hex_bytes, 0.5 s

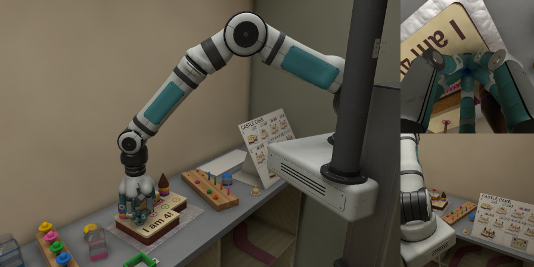R -193 517 762, 0 100 0, -82 -1 57, 12, tips 0 -14 146, 13 -4 145, 9 12 145, -8 11 146, -14 -5 144. Camera 1441, 0 31 95, 100 1 0

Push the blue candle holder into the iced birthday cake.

7FF807867800800800FFF800800800800800800800800800800800800800800800
